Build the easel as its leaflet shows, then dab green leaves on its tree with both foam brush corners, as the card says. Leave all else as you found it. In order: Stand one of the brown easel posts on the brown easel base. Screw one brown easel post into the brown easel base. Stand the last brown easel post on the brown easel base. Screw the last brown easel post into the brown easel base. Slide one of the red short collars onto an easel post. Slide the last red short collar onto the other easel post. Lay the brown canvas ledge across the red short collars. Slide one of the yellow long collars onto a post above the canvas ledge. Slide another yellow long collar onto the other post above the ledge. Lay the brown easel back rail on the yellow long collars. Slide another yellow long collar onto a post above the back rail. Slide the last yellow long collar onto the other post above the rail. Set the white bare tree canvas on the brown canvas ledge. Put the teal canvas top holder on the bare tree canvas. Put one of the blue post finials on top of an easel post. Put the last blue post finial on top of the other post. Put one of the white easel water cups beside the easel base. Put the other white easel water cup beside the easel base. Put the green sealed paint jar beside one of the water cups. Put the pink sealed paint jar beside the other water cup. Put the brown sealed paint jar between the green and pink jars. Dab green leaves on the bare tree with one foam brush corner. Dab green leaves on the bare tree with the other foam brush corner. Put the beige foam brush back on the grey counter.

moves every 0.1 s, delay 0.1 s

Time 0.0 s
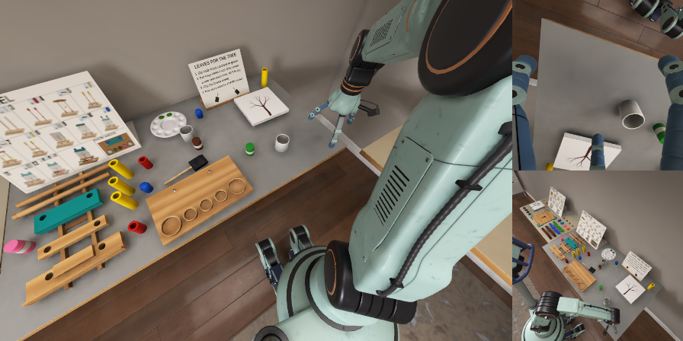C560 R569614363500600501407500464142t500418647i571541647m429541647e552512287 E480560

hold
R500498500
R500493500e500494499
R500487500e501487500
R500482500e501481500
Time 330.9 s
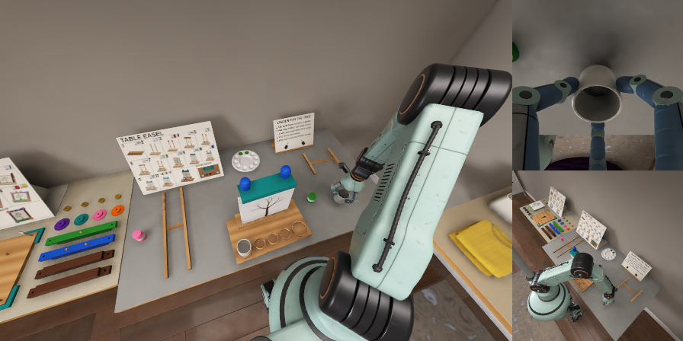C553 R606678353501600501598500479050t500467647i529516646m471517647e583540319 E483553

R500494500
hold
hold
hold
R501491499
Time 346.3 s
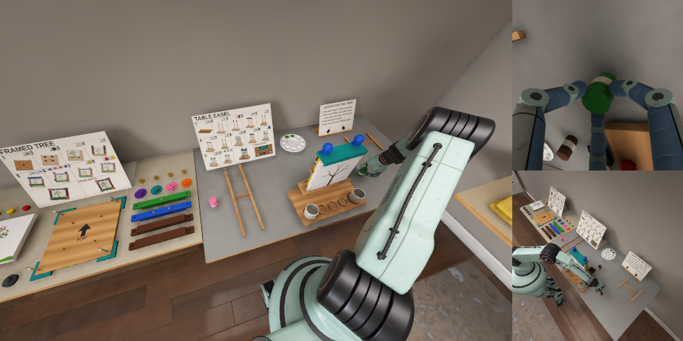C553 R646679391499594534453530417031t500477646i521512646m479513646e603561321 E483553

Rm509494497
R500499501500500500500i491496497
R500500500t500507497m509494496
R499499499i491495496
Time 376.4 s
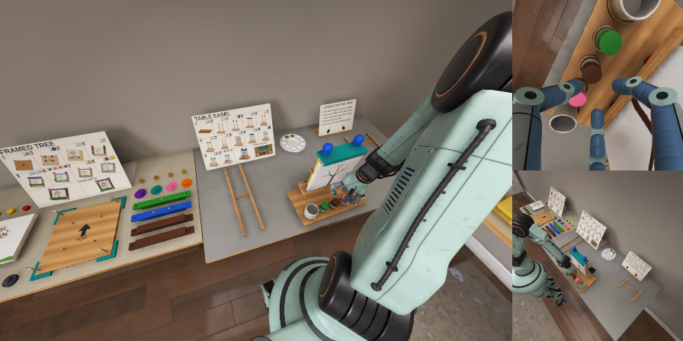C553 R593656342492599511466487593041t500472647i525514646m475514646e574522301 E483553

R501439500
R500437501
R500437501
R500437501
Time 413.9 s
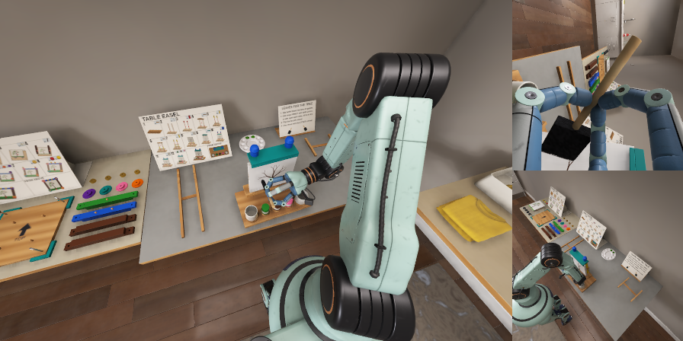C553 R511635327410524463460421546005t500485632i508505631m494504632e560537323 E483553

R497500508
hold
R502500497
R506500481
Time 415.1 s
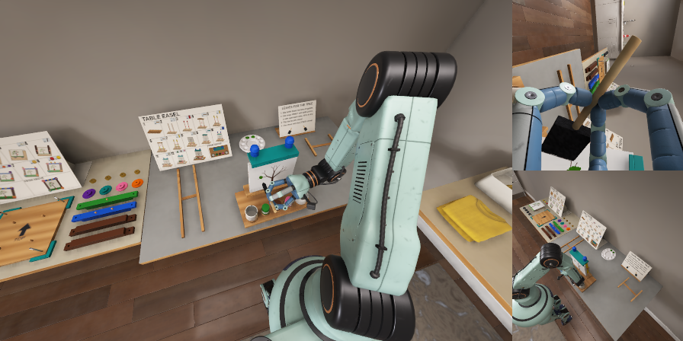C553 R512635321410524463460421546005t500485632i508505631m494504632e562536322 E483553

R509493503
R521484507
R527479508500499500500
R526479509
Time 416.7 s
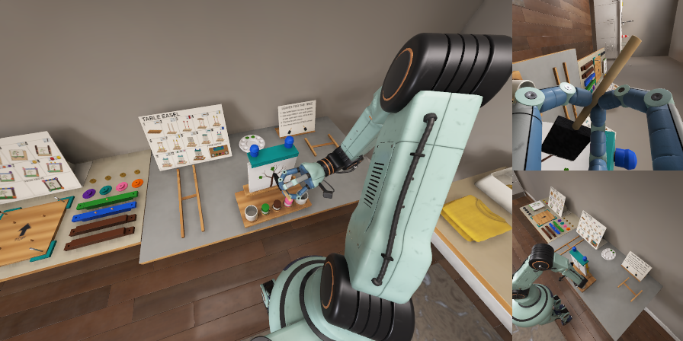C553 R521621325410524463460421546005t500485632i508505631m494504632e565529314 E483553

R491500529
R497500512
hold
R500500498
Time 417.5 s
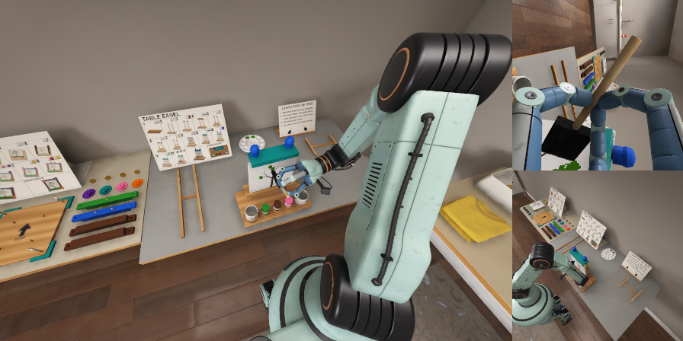C553 R522621325410524463460421546005t500485632i508505631m494504632e564529313 E483553

R509498519
R495500535
R491501528
R495500512
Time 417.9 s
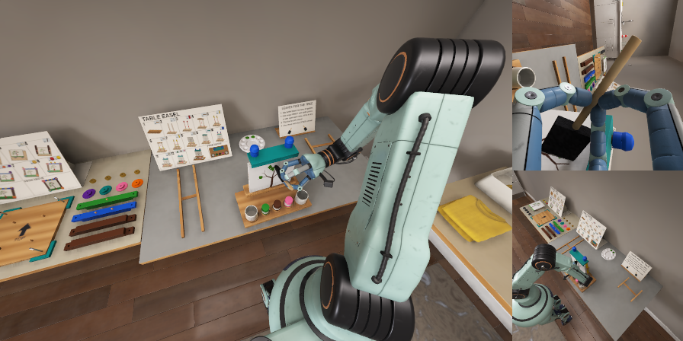C553 R524620334411524462459421546005t500485632i508505631m494504632e566530315 E483553

hold
R501500498
R505500484
R511500468
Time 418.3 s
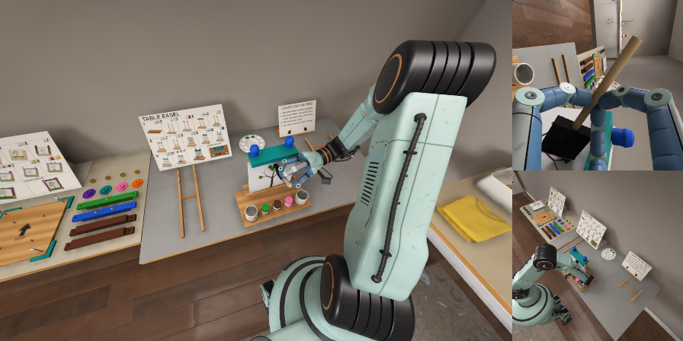C553 R524620334411524462460421546005t500485632i508505631m494504632e565531316 E483553

R523506476
R533514498
R521512523
R500506538
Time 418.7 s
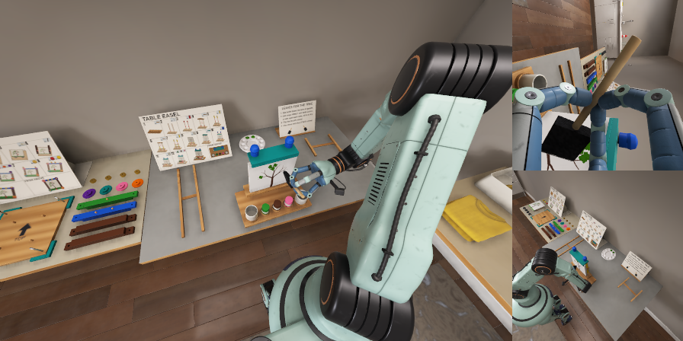C553 R534624329410524463460421546005t500485632i508505631m494504632e571532315 E483553

R491502529
R494500511
hold
R501500498
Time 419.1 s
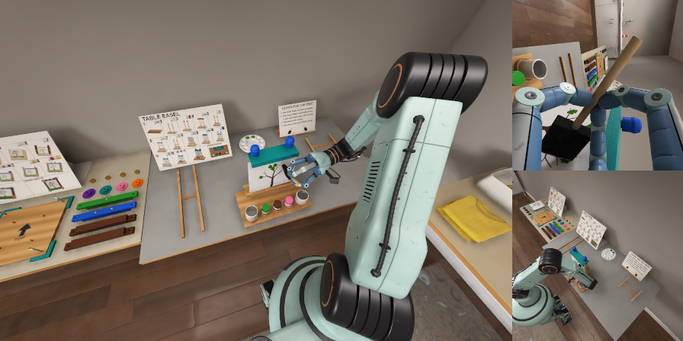C553 R532624338411524462460421546005t500485632i508505631m494504632e571536320 E483553

R505500485
R511500468
R515505473
R515512493
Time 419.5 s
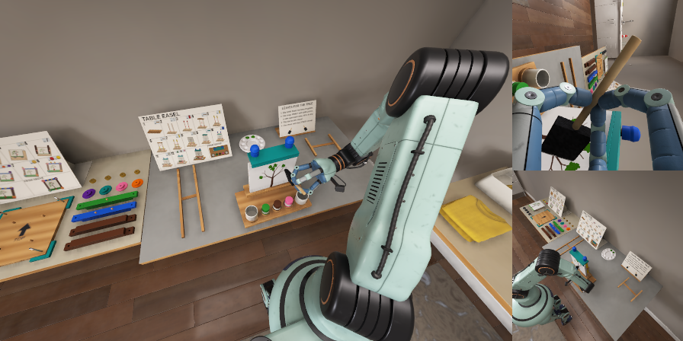C553 R535625330410524463460421546005t500485632i508505631m494504632e572534317 E483553

R505511518
R493504535
R490501528
R495500511
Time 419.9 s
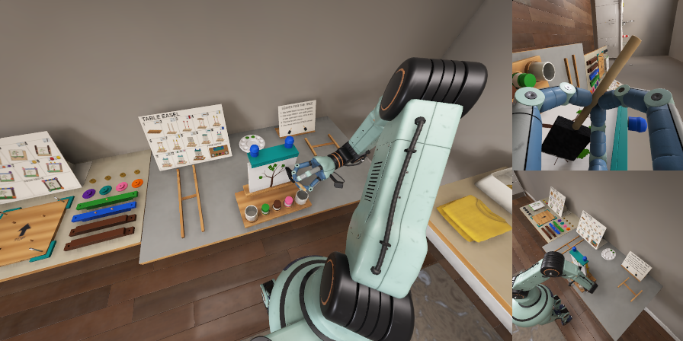C553 R536628338411524462459421545005t500485632i508505631m494504632e574539321 E483553

hold
R501500498
R506500484
R510500468
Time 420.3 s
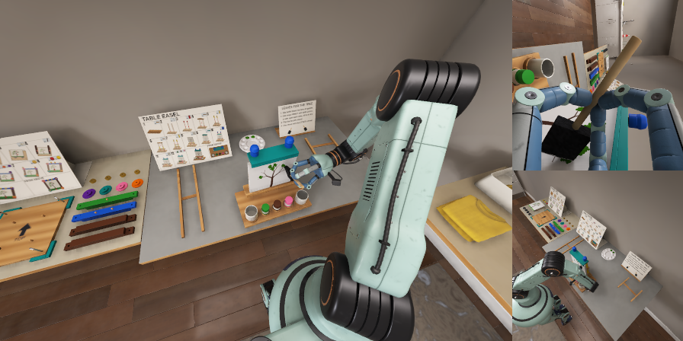C553 R536628338411524462460421546005t500485632i508505631m494504632e573539322 E483553

R502503470
R490507485
R483506510
R484503532
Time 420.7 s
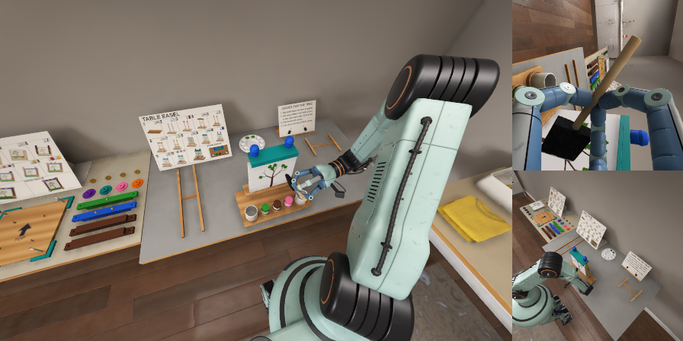C553 R536630329410524463460421546005t500485632i508505631m494504632e574537319 E483553

R490501528
R497501511
hold
hold
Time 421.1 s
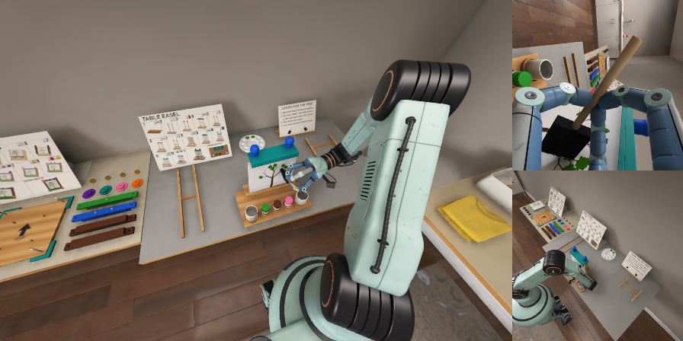C553 R531631338411524462459421546005t500485632i508505631m494504632e571540323 E483553

hold
hold
hold
R506499481
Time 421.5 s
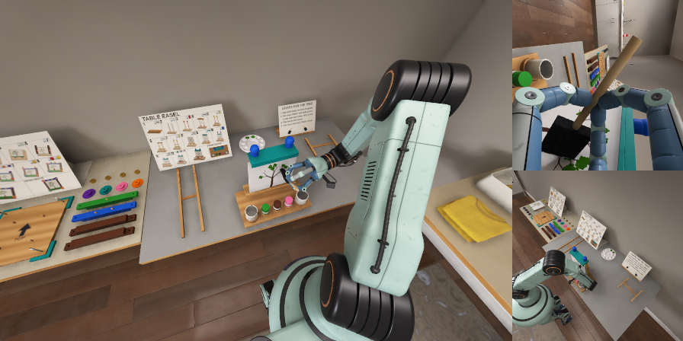C553 R531631338410524462460421546005t500485632i508505631m494504632e571540323 E483553

R511501464
R506509473
R498517493
R491514518
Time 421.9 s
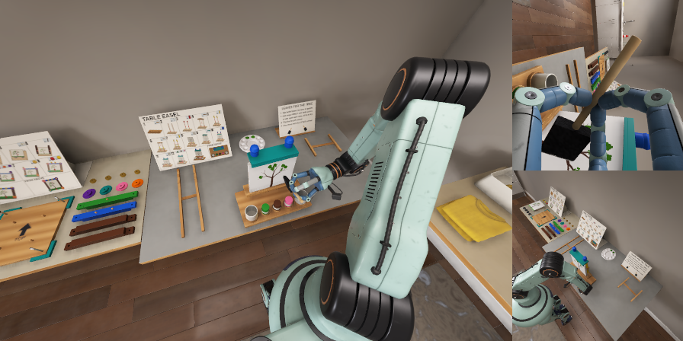C553 R534633328410524463460421546005t500485632i508505631m494504632e574538321 E483553

R488505534
R491501525
R497500508
hold
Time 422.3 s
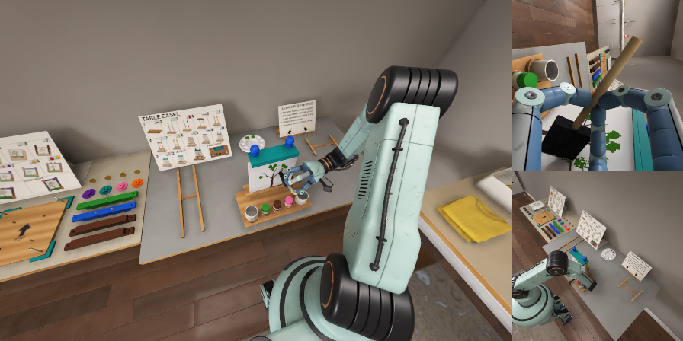C553 R530636337411524462459421546005t500485632i508505631m494504632e571543325 E483553

R502499497
R506500481
R510500467
R508499475
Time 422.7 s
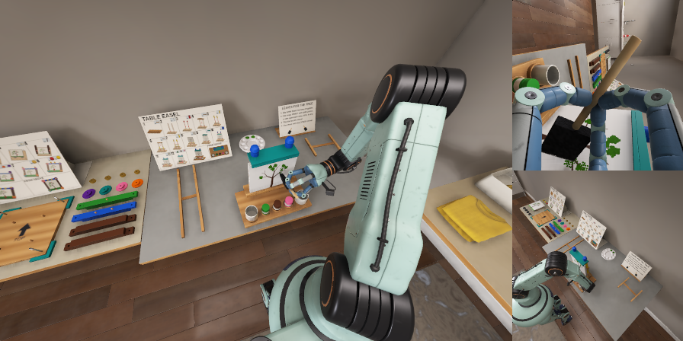C553 R532636332410524462460421546005t500485632i508505631m494504632e573542324 E483553

hold
hold
hold
hold
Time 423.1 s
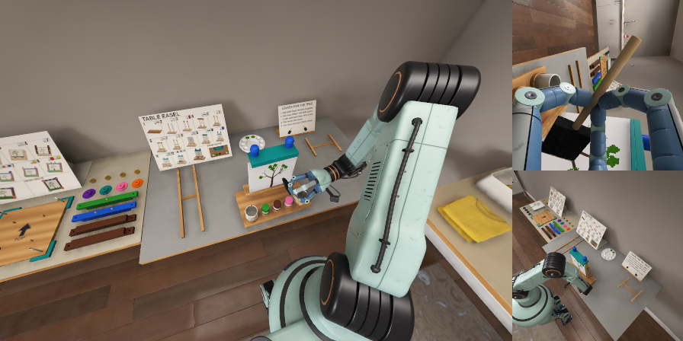C553 R533635328410524462460421546005t500485632i508505631m494504632e574540322 E483553

R500500499
R496491498
R490474495
R486471505501500501500
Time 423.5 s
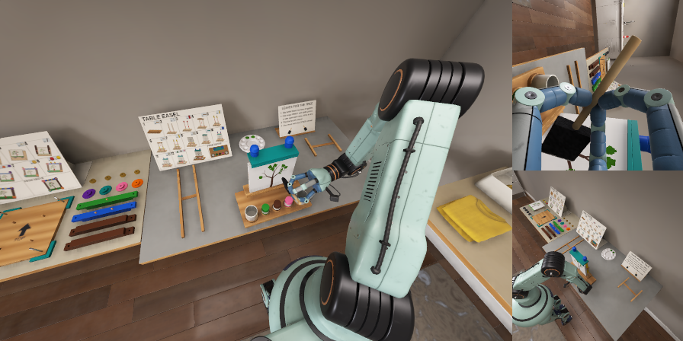C553 R532634327410524462460421546005t500485632i508505631m494504632e573539321 E483553

R485485526
R489497531
R495500517
R499500504500501500500
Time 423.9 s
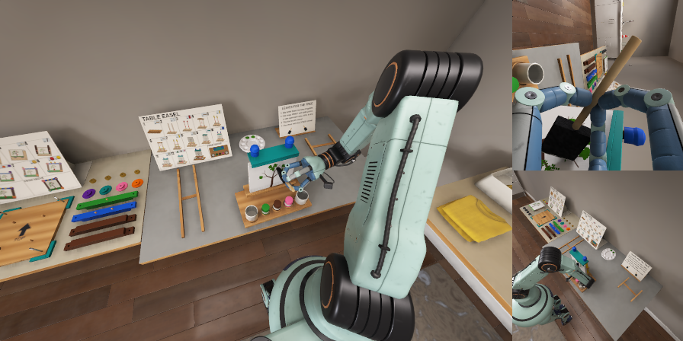C553 R526626335411524462460420545005t500485632i508505631m494504632e568535319 E483553

hold
R503500489
R509500472
R507504468
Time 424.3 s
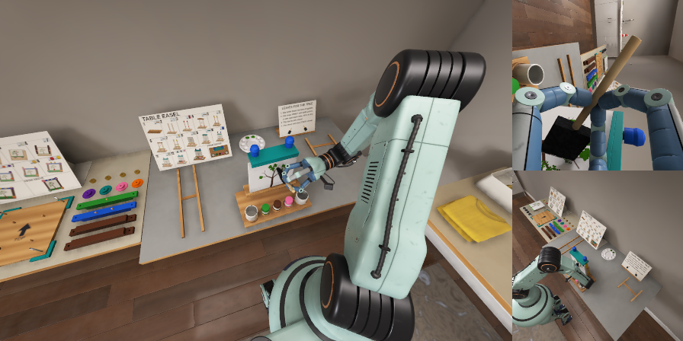C553 R527626332410524463460420545005t500485632i508505631m494504632e568535319 E483553

R496511479
R487513503
R485507528
R488502532
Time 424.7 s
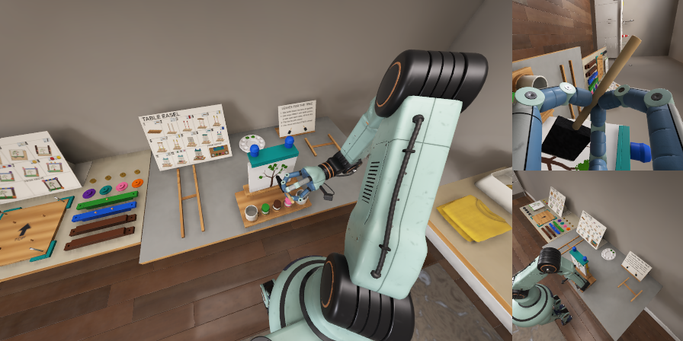C553 R525630328410523463460420545005t500485632i508505631m494504632e569535319 E483553

R494500516
hold
hold
R504500490
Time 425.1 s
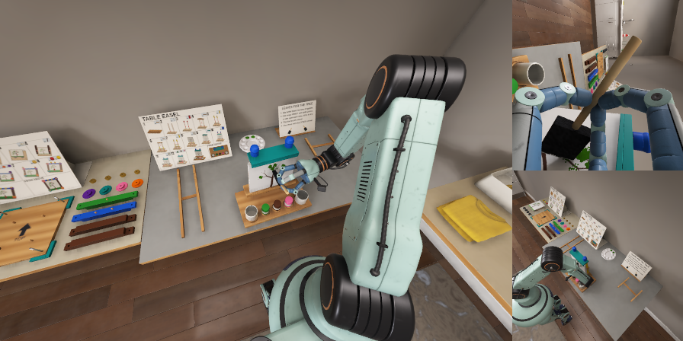C553 R523630335410524463460420545005t500485632i508505631m494504632e566538322 E483553

R510500472
R510499469
R505499483
hold
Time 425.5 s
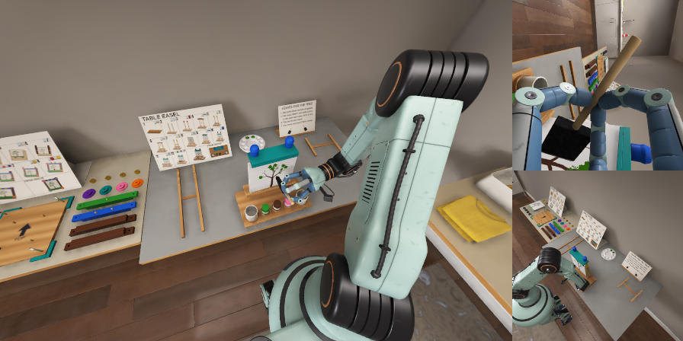C553 R526630325410523463461420545005t500485632i508505631m494504632e569535319 E483553

hold
hold
hold
R482500494
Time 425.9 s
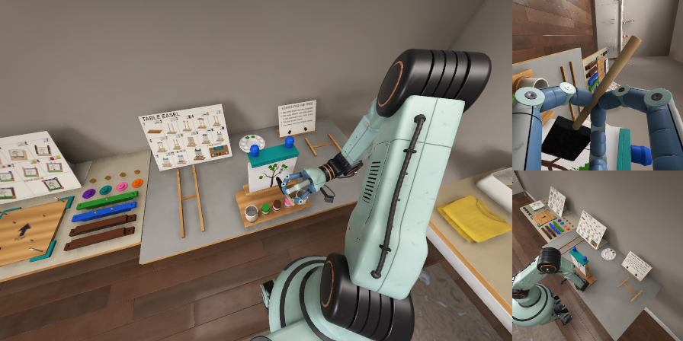C553 R526630325410524463460420545005t500485632i508505631m494504632e569535319 E483553

R464500493499500500500
R468501512
R480501531
R492500525
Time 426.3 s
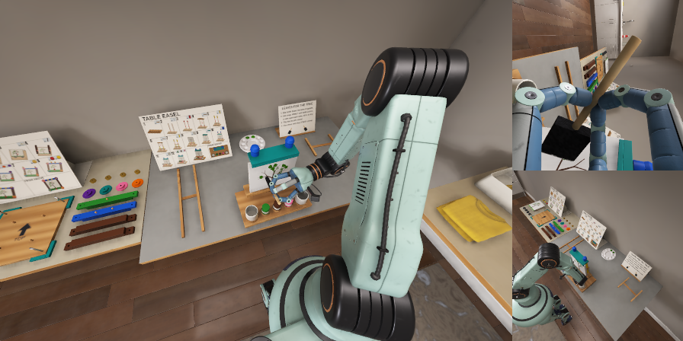C553 R515630328410523462460421546005t500485632i508505631m494504632e563534320 E483553

R498500509
hold
R501500496
R507500481
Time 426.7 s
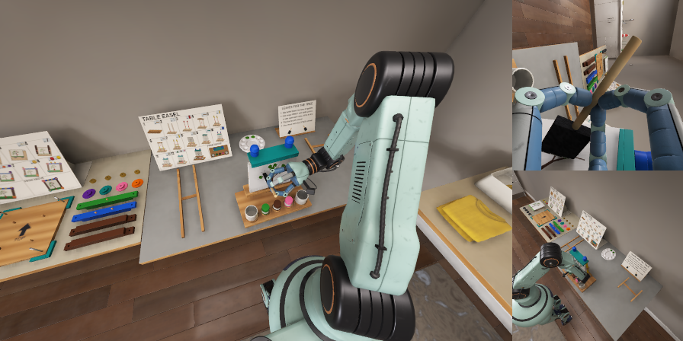C553 R513630332410523462460421546005t500485632i508505631m494504632e561536322 E483553

R511501467
R510511475
R505520495
R496516520
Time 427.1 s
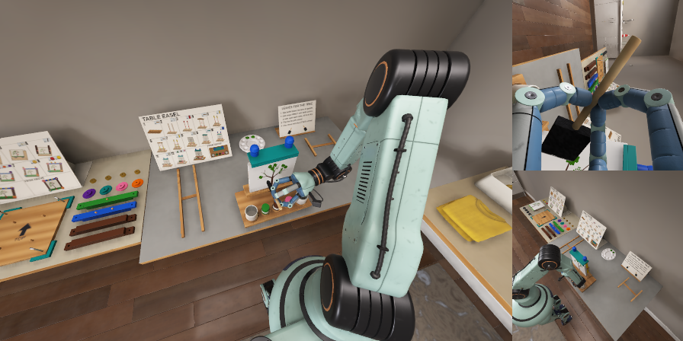C553 R517632322410523463461420546005t500485632i508505631m494504632e564535321 E483553

R490506535
R491501525
hold
hold
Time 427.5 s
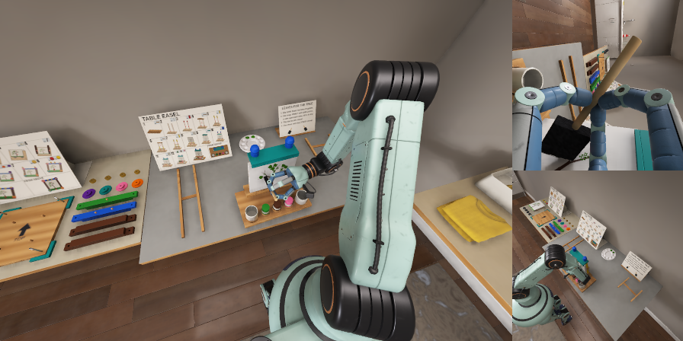C553 R514636332410523462460421546005t500485632i508505631m494504632e562541325 E483553

R502499497
R507500482
R511500467
R508499474
